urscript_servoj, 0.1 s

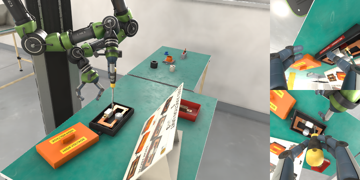R joints -71 13 96 -42 -105 -99, 297 189 224, 1 2 -100, -93 38 0, 22, tips 0 -22 145, 12 15 145, -12 19 145. L joints -78 -33 110 -40 -100 -27, 225 95 79, 37 -17 -91, 42 91 0, 59, tips 0 39 137, 12 -38 138, -12 -37 138. Torso joints 838. Base. Camera 1154 -188 685, -75 44 -49, 48 87 6
servoj([-1.2372, 0.2222, 1.6778, -0.7283, -1.8360, -1.7325]) # right
rq_move(211) # right
set_thumb([0.000, -0.022, 0.145]) # right
set_index([0.012, 0.015, 0.145]) # right
set_middle([-0.012, 0.019, 0.145]) # right
servoj([-1.3622, -0.5678, 1.9236, -0.6986, -1.7445, -0.4679]) # left
rq_move(135) # left
set_thumb([0.000, 0.039, 0.137]) # left
set_index([0.012, -0.038, 0.138]) # left
set_middle([-0.012, -0.037, 0.138]) # left
set_torso([0.838])
set_base([0.000, 0.000, 0.0000])

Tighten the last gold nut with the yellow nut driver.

servoj([-1.2375, 0.2096, 1.7143, -0.7230, -1.7920, -1.8307]) # right
rq_move(242) # right
set_thumb([0.000, 0.006, 0.133]) # right
set_index([0.012, -0.005, 0.137]) # right
set_middle([-0.012, -0.003, 0.136]) # right
servoj([-1.3648, -0.5664, 1.9245, -0.6984, -1.7483, -0.4680]) # left
set_middle([-0.012, -0.038, 0.138]) # left
set_base([0.000, 0.000, 0.0005])
